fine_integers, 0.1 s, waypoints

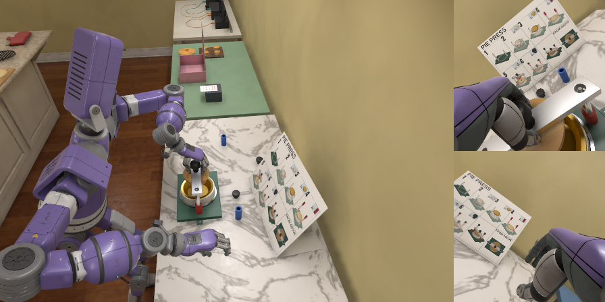R 452 -356 1068, 42 6 -91, 90 12 42, 40, tips 15 20 124, 21 74 126, 4 74 125, -13 74 121. L 397 48 1015, -1 1 -100, -100 1 1, 34, tips 15 -22 124, 20 -71 125, 6 -71 125, -13 -71 122. Base. Camera 439 -862 1920, 7 75 -66, 99 -10 -1
45193,-35637,106828,18507,21226,4691,3964,1485,1952,12436,2119,7417,12570,354,7414,12530,-1264,7443,12149,39657,4825,101546,-22122,22290,131,3390,1458,-2227,12436,2011,-7101,12516,566,-7132,12521,-1263,-7130,12205,0,0,0

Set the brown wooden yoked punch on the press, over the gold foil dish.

45118,-35631,106896,18506,21225,4691,3954,1496,1930,12438,2110,7350,12568,357,7419,12526,-1259,7422,12142,39647,4843,101372,-22206,22206,-50,1962,1645,-5718,11137,2062,-5038,11915,574,-6038,12133,-1206,-6644,12117,-20,-23,-3
